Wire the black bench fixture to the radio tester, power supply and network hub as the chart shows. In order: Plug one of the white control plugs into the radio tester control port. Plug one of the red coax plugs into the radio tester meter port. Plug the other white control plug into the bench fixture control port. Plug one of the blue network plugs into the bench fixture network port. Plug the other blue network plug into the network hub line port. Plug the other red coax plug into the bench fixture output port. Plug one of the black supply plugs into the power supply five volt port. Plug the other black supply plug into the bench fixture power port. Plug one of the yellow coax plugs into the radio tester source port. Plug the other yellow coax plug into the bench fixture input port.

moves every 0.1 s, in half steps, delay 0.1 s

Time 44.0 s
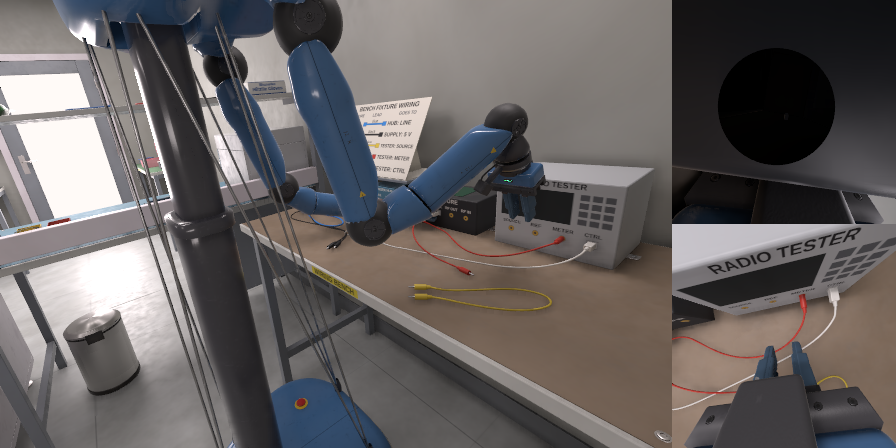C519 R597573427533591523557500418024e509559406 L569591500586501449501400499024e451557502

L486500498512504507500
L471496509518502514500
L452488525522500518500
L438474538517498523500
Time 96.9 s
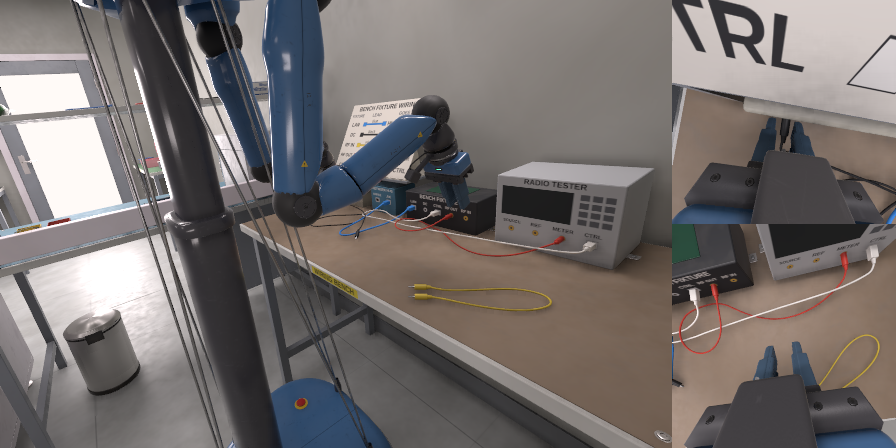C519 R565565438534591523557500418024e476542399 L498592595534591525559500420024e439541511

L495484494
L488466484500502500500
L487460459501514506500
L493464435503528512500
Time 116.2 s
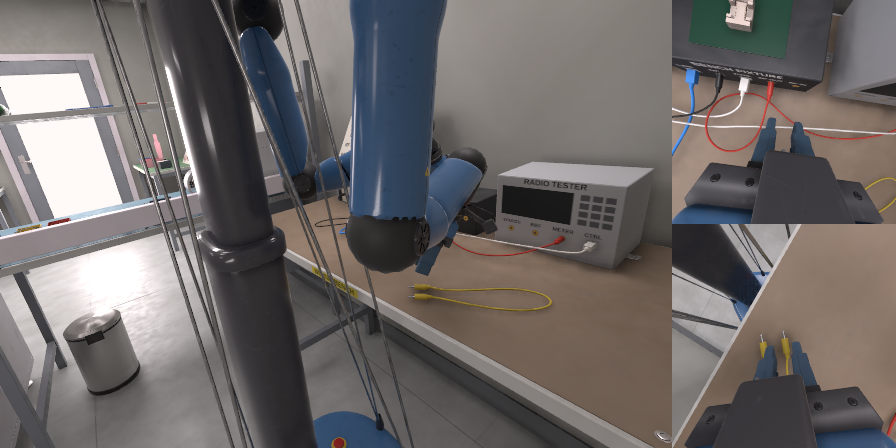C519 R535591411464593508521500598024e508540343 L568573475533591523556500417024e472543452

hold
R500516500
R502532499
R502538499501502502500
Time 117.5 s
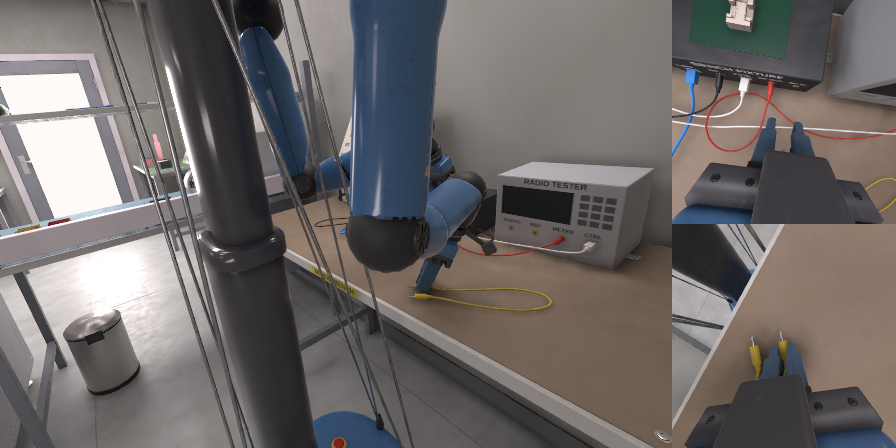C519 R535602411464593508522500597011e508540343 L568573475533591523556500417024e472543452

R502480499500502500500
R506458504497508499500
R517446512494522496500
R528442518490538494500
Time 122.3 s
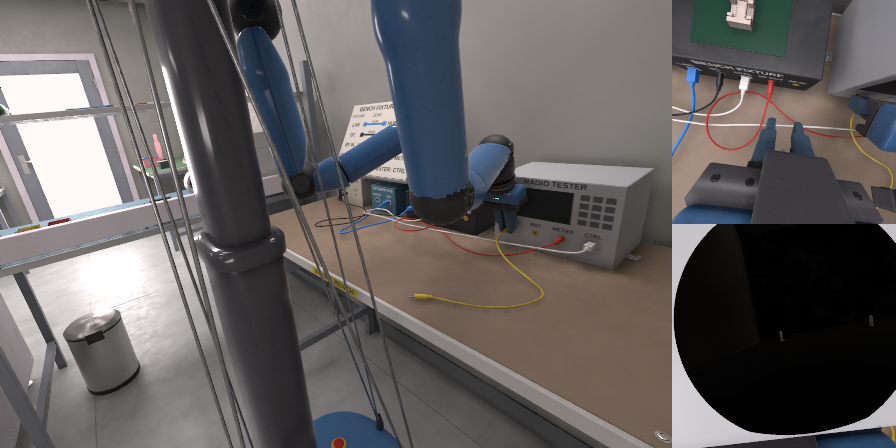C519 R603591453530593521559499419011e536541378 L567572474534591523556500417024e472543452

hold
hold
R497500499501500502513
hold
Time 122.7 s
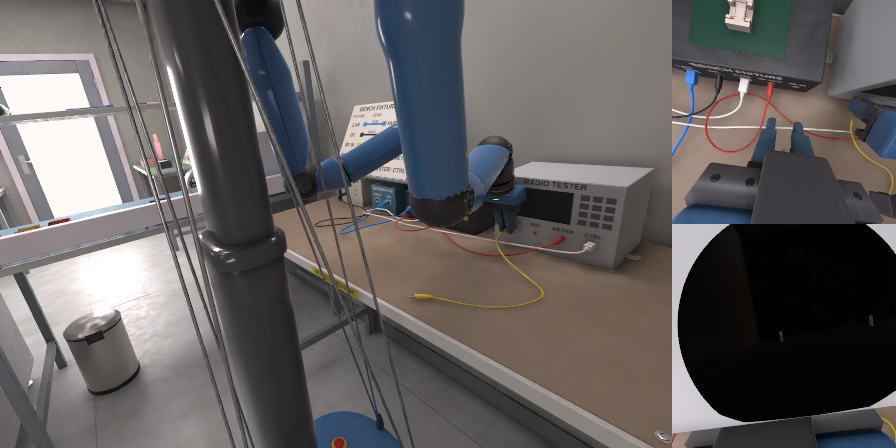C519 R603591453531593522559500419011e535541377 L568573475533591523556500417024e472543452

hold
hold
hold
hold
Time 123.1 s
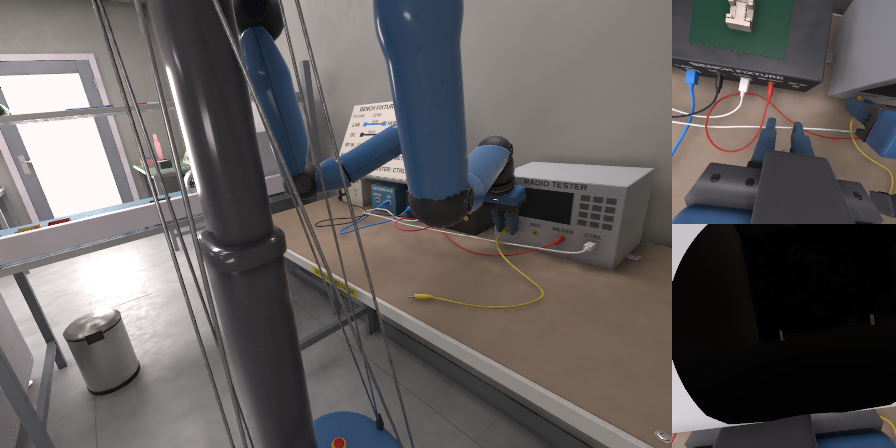C519 R602591453530593522559500419024e535541377 L568573475533591523556500417024e472543452

R497496499 L496500502
R491480495500498500500 L484500512
R481462487497494499500 L469500528
R457462469492480502500 L455498550
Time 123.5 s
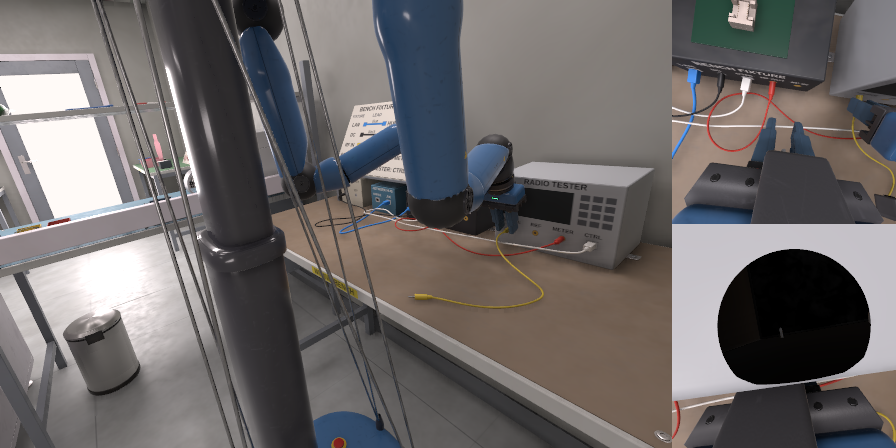C519 R601589452530593522559500420024e534541376 L566573476533591523556500417024e471543452

R437470457488464503500 L447498569
R437478455486454504500 L445500581
R442486457483446506500 L450500586
R448492460483442506500 L456500585
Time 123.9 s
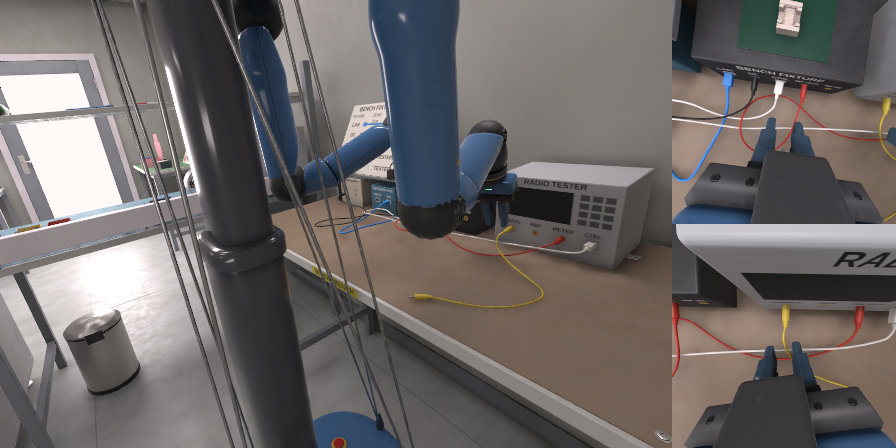C519 R590582444523595522577496436024e528543369 L555573490534591522556499417024e464543452

R451496466487442506500 L461500581
R453498467488442508500 L469500561
R453496467490444507500 L479500539
R453498467493444508500 L489500519
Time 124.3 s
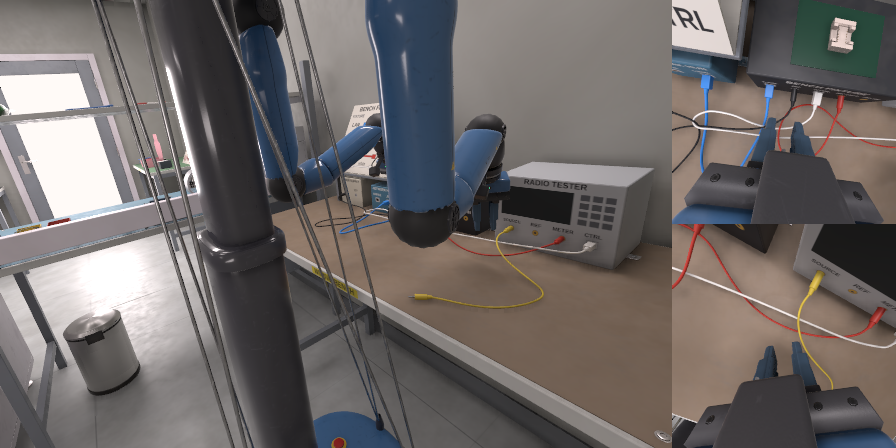C519 R579581436510598519597495477024e525543364 L546573507534591522556499417024e463543452

R456498468494442507500 L497498504
R457500469497442508500
R457502469498442510500
R457502469500442509500
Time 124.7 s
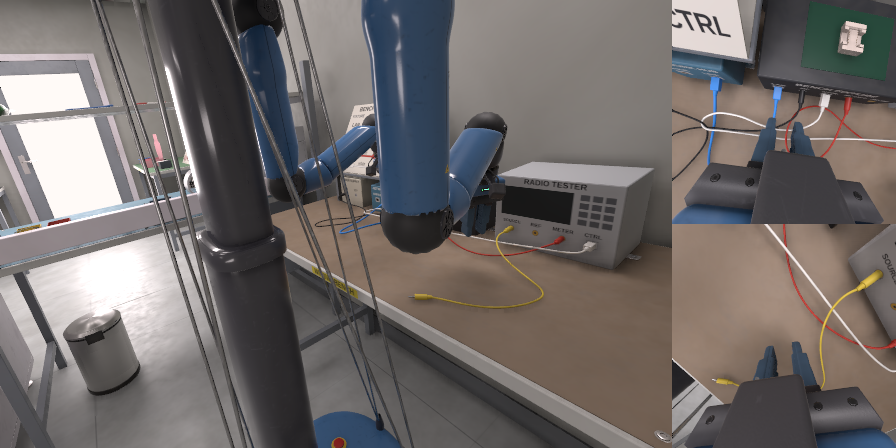C519 R569580428497599516598500521024e521543360 L545573509534591523556500417024e463543452

R457502469502442508500
R456502468504442509500
R453504467507444510500
R450506464509444509500
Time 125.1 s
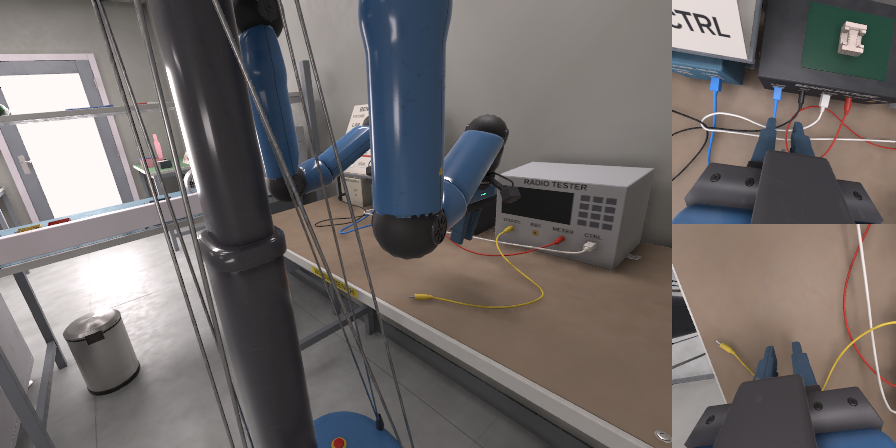C519 R559581421484598513578505562024e517543355 L545573509533591523556500417024e463543452

R450508464512444507500
R446512461515444508500
R440516457513446509500
R436524453509456509500
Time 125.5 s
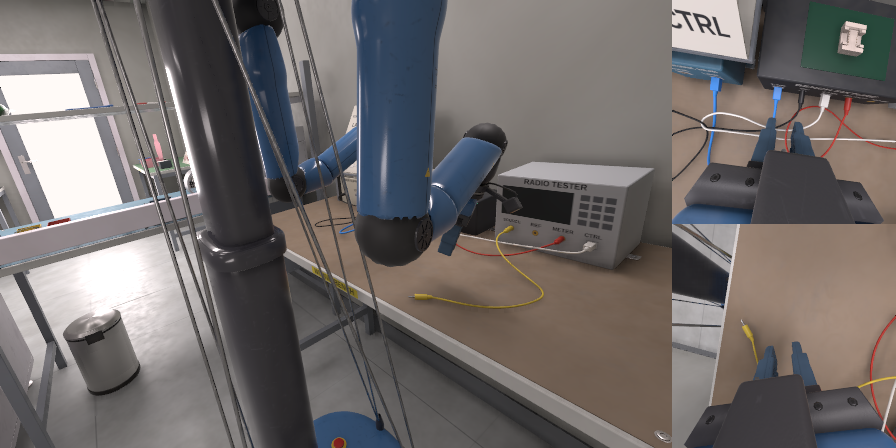C519 R548583413472595512544502590024e510541348 L545573509533591523556500417024e463543452

R435532451504470509500
R449532462501484506500
R468526475
R486514489
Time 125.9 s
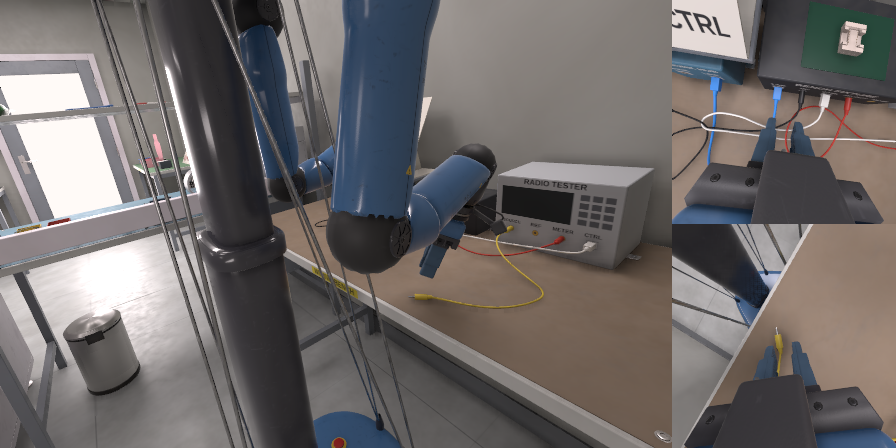C519 R534589403464593508521500598024e502538339 L545573509533591523556500417024e463543452

hold
R500500500
hold
hold
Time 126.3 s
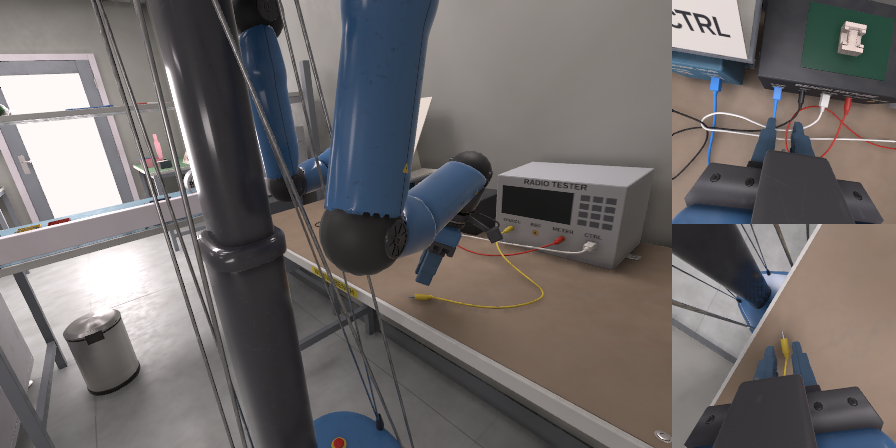C519 R533591401463593508521500598024e501537337 L545573509533591523556500417024e463543452

hold
L497500499
L497500499
hold
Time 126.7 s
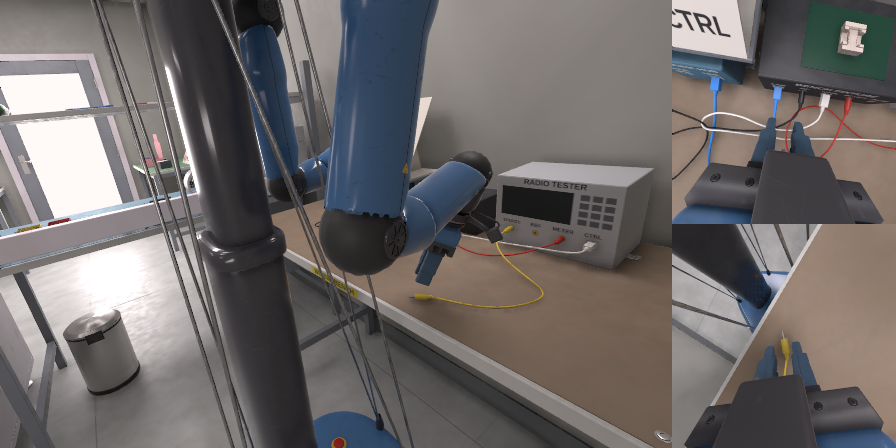C519 R533591401463593508521500598024e501537337 L545573509533591523556500417024e463543452

hold
R500516500
R502532499500502500500
R502538499
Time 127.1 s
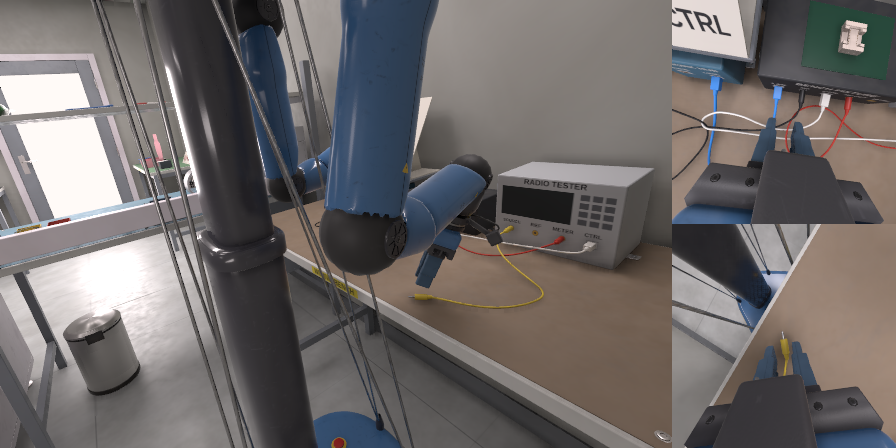C519 R533594401463593508521500598024e501537337 L544573509533591523556500417024e463543452

R502538499
R500532500
R500522500500500500476
R500512500
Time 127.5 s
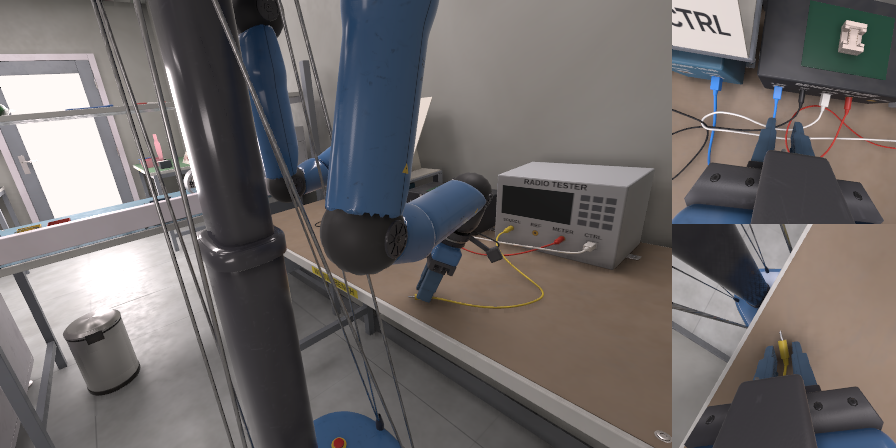C519 R533601401463593508522500598024e501537338 L544573509533591523556500417024e463543452

hold
hold
R499498498
R500480500499502498500
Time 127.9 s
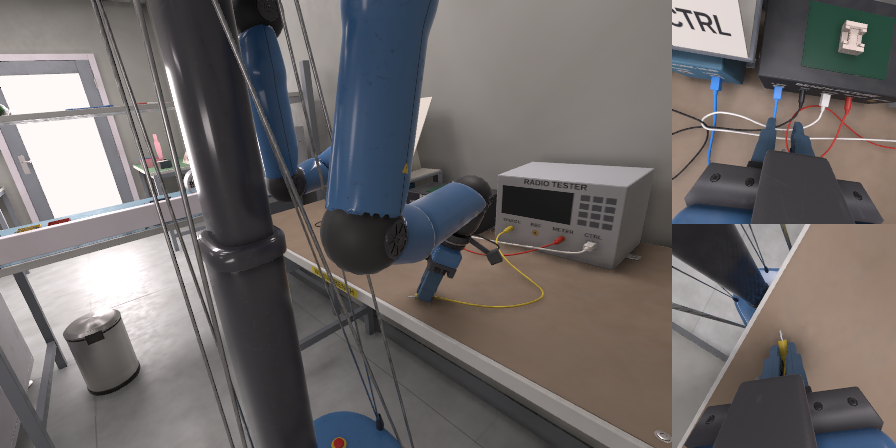C519 R533602401463593508522500598011e501537338 L544573509533591523556500417024e463543452

R503458507499506498500
R513444523494522496500
R521438539488538493500
R525446548487546491500
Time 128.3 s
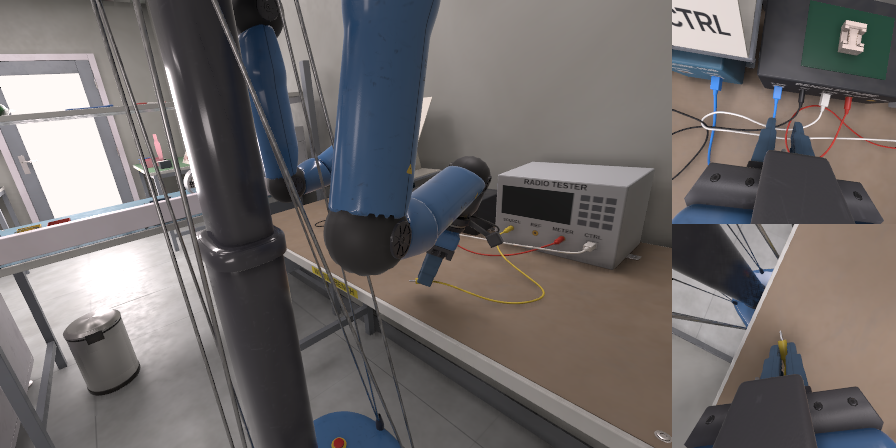C519 R535592405467594509534503594011e502538338 L544573509533591523556500417024e463543452

R528458549487552491500
R528468549489556492500
R524474546491556491500
R524478546493556490500
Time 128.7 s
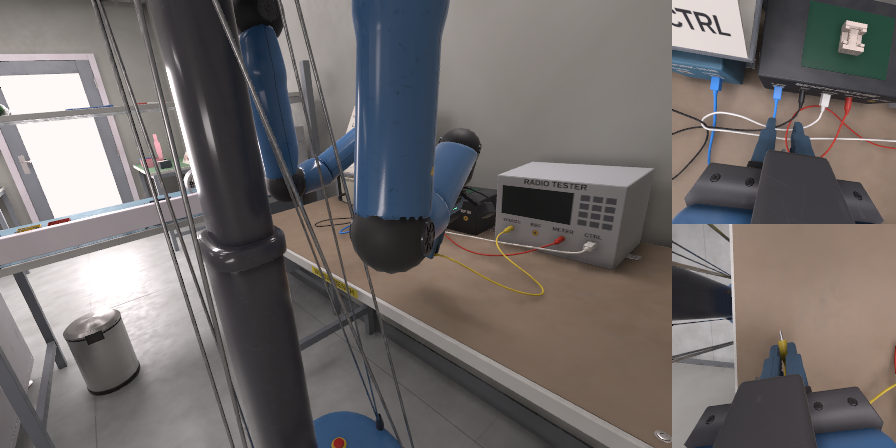C519 R541583416478597511569507572011e510540342 L545573509533591523556500417024e463543452

R524482546496556491500
R523486544497556493500
R525488544498558492500
R526490545500558491500
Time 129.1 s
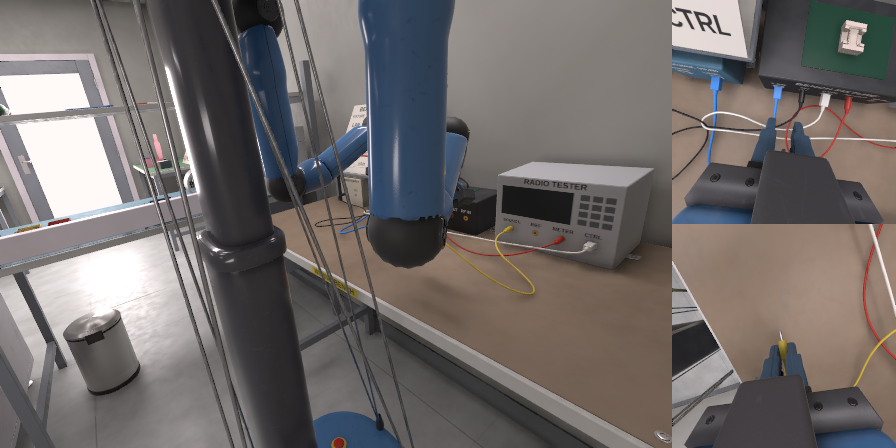C519 R546580426491599514593503536011e515542348 L544573509533591523556500417024e463543452

R526492545501558493500
R526496545504556494500
R526496545506556493500
R526498545507556492500
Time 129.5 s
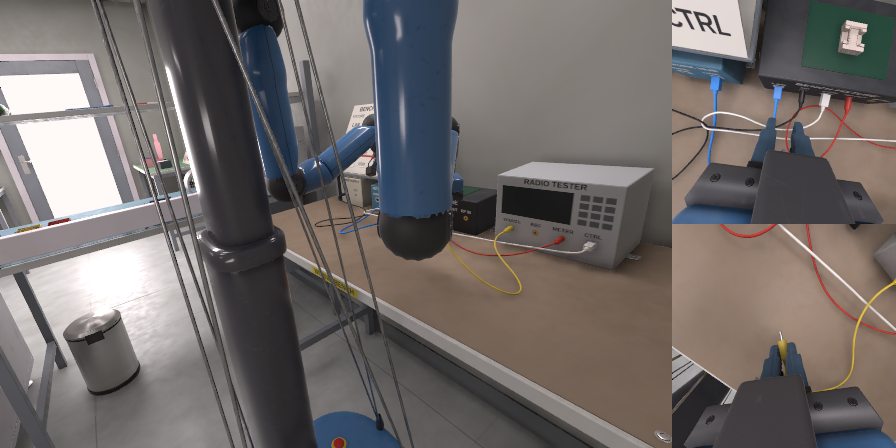C519 R552578436504598517600498493011e520543354 L544573509533591523556500417024e463543452

R527500547508556494500
R529502548511556495500
R531504552513556494500
R534508559514556493500
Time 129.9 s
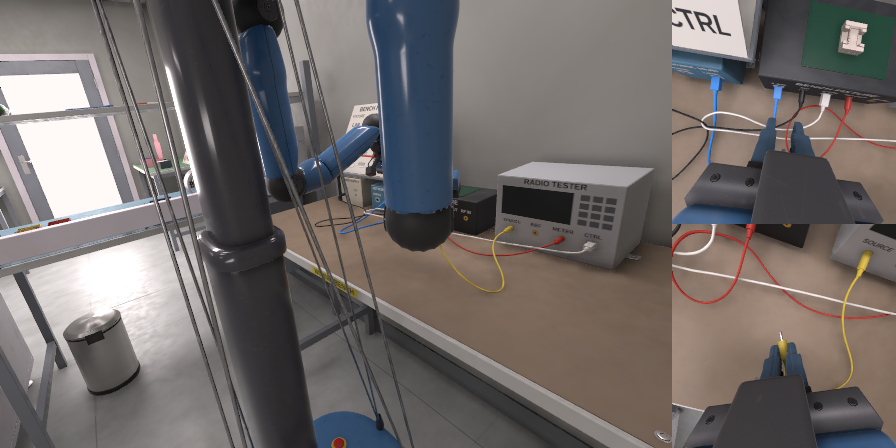C519 R558579447516597520587495451011e523543362 L544573509533591523556500417024e463543452

R539512564517554494500
R546518569515544495500
R551526575511532495500
R552534573507516497500
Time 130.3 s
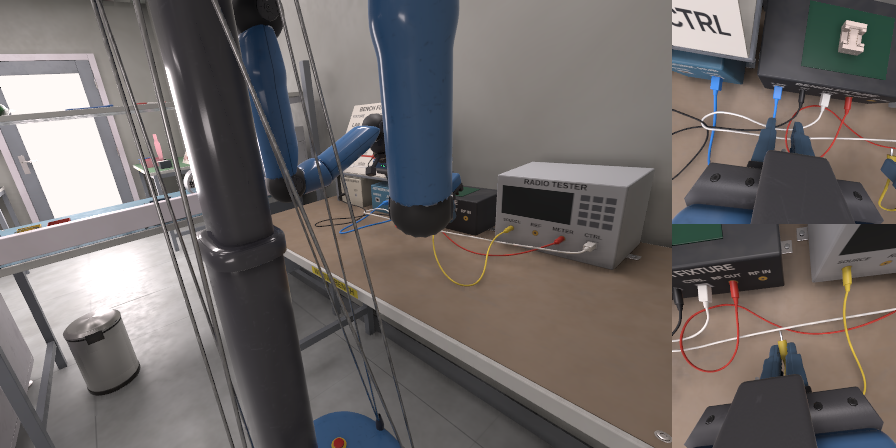C519 R567582462528594522563499422011e526543373 L544573509533591523556500417024e463543452

R549538566
R538532548
R525522530
R513512514 L499498498
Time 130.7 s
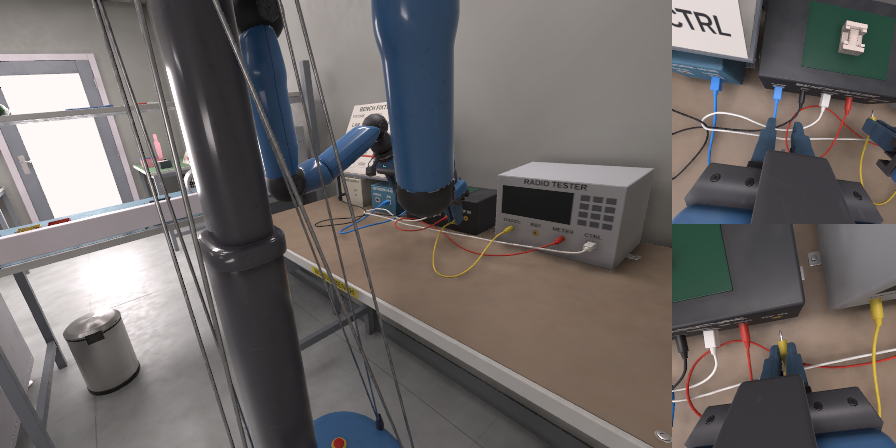C519 R577590475530593522559500419011e531540386 L545573509533591523556500417024e463543452

hold
hold
hold
R504500505
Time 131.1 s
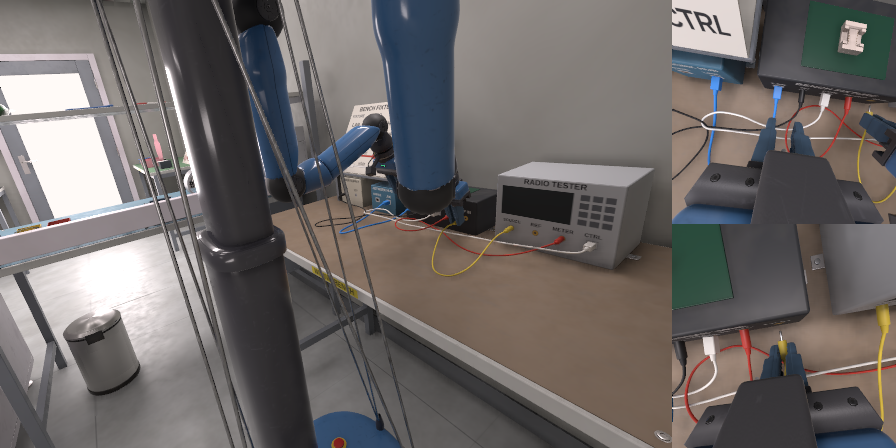C519 R578591476530593523559500419011e532539388 L544573509533591523556500417024e463543452

R511498508
R513498509498502501500
R513500509
R513498509
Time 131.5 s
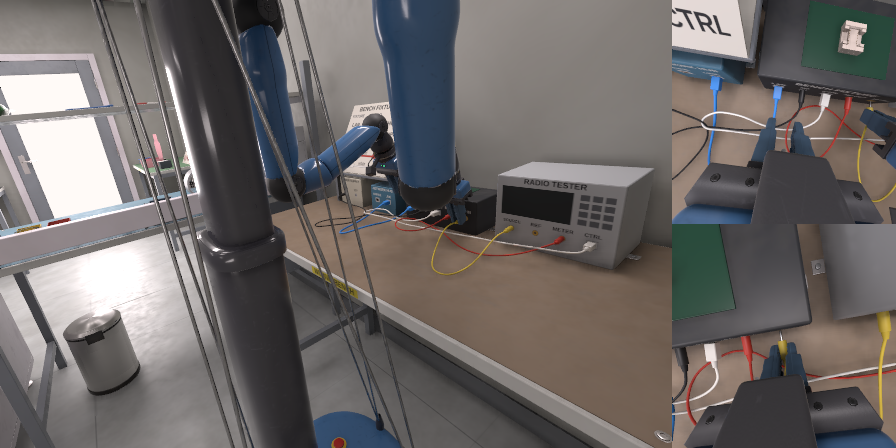C519 R580591478530593522559500419011e534538390 L544573509533591523556500417024e463543452

R513498509
R517500512
R519500513501500497500
R523498516
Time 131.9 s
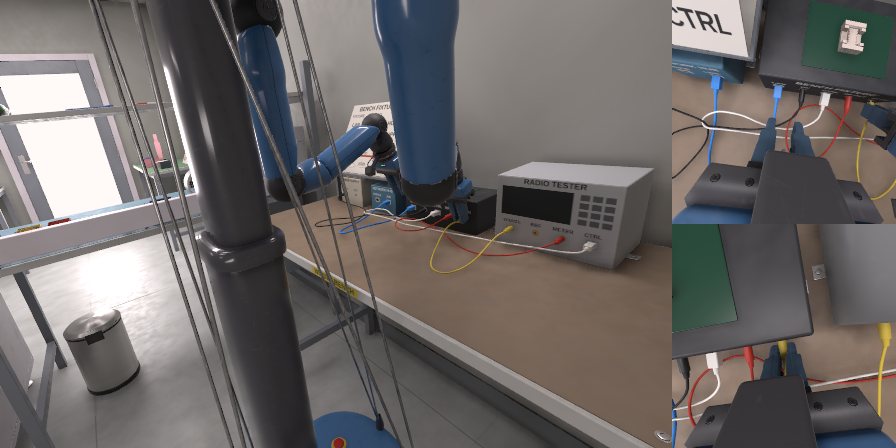C519 R582591479529593521559500419011e535537393 L544572509534591523556500417024e463543451

R524498518
R519498513
R517498512
R507500506
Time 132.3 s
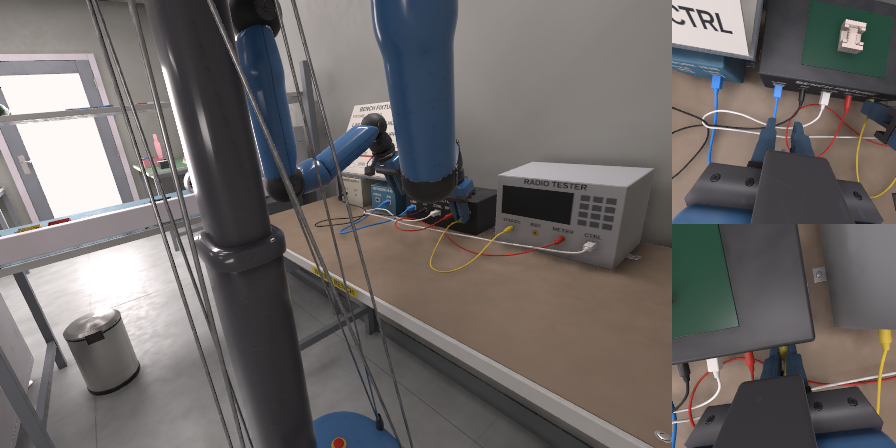C519 R583591480529594520559499419011e536536395 L544572509534591523556500417024e463543451

R497500499
R496500497
hold
hold
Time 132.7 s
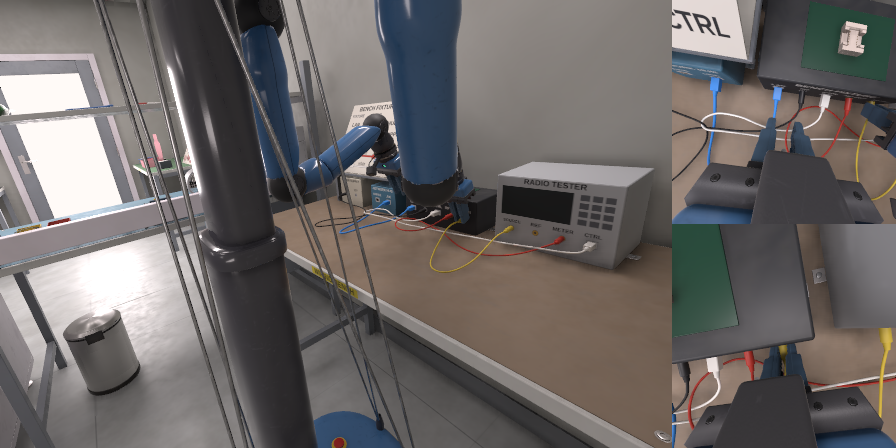C519 R583591480530593522559500419011e535537393 L545573510533592523556500417024e463543452

R499500498500500500513
hold
hold
hold
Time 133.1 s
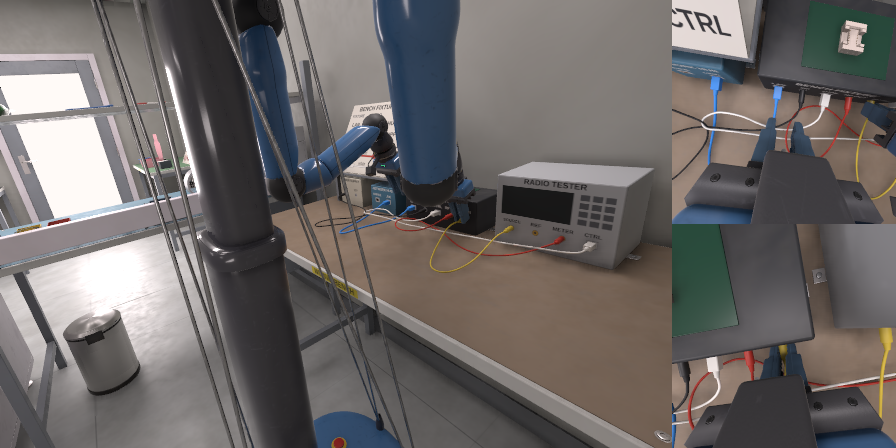C519 R583591480530593522559500419011e535537393 L544573509533591523556500417024e463543452

hold
R497498499
R497496499
R493478494
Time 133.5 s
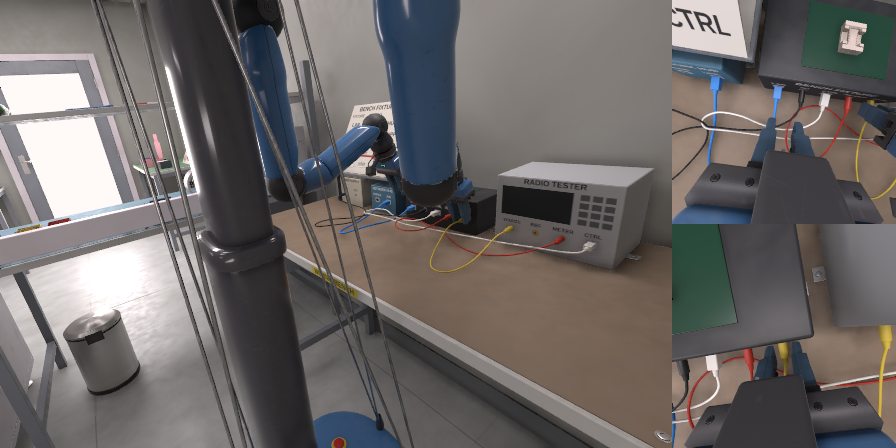C519 R582591480530593522559500419024e535537393 L544573509533591523556500417024e463543452

R482460486
R463452464502500499500
R448450441501502497500
R441448431501504497500
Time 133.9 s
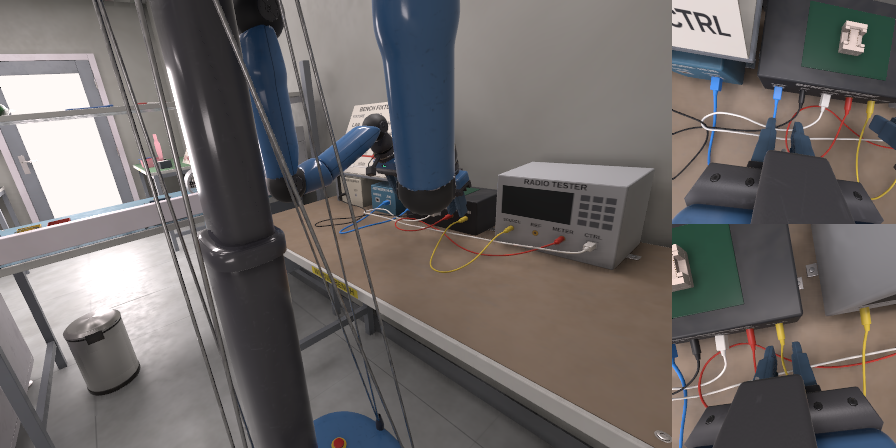C519 R576582474531592522559500419024e532539388 L545573509533592523556500417024e463543452

R441450426501504497500
R444450429501502497500
R450452435501502497500
R464460453
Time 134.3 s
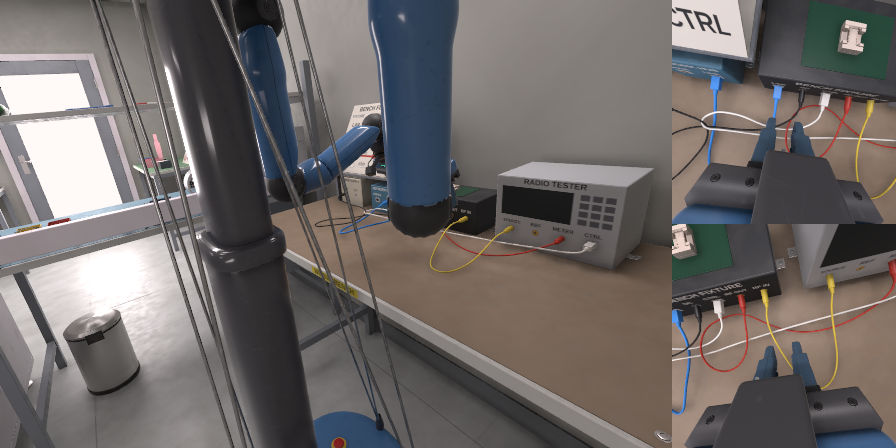C519 R563571458533591523557500418024e526543373 L544573509534591523556500417024e463543452

R477470471
R490484487
hold
hold
